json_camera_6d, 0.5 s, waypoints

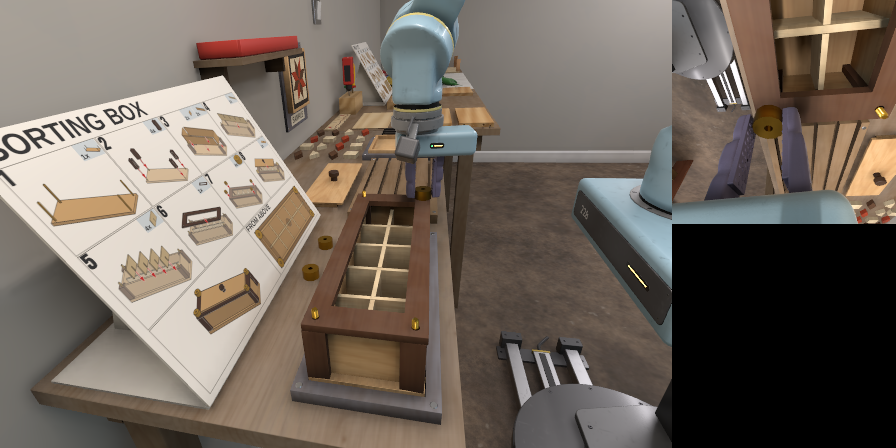R 117 -53 548, 7 89 45, -99 2 11, 24. Base. Camera 297, -7 -89 -46
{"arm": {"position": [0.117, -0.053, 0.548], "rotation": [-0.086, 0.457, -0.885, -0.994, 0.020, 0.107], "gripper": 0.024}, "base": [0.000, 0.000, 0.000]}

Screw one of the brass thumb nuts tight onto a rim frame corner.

{"arm": {"position": [0.124, -0.057, 0.557], "rotation": [-0.896, 0.254, -0.363, -0.438, -0.374, 0.818], "gripper": 0.000}, "base": [0.000, 0.000, 0.000]}
